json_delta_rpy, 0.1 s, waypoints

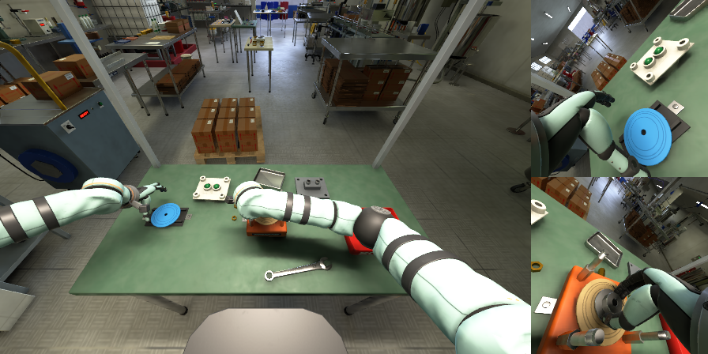R 462 -3 76, 1 -1 -100, 86 -50 1, 36, tips 13 15 104, 18 63 105, 4 63 105. L 470 379 85, -1 0 -100, -100 0 1, 81, tips 12 23 96, 18 -102 96, 4 -103 97. Base. Head 0 42. Camera 117 2 600, 69 0 -73, 0 -100 0

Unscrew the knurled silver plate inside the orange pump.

{"right": {"position": {"x": 0.4, "y": 0.4, "z": 0.6}, "rotation": {"roll": -0.1, "pitch": 0.0, "yaw": 1.0}, "grip": 0.42, "thumb": {"thumb_x": 0.0, "thumb_y": 2.4, "thumb_z": 0.0}, "index": {"index_x": 0.0, "index_y": -2.5, "index_z": 0.0}, "middle": {"middle_x": -0.5, "middle_y": -2.0, "middle_z": 0.0}}, "left": {"position": {"x": -0.1, "y": 1.0, "z": -0.4}, "thumb": {"thumb_x": 0.7, "thumb_y": 0.6, "thumb_z": -0.5}, "index": {"index_x": 0.0, "index_y": -0.1, "index_z": 0.1}, "middle": {"middle_x": 0.1, "middle_y": 0.4, "middle_z": -0.3}}, "base": {"forward": 0.9, "left": 0.5, "turn_left": 0.0}, "head": {"pan": -0.4, "tilt": 0.0}}
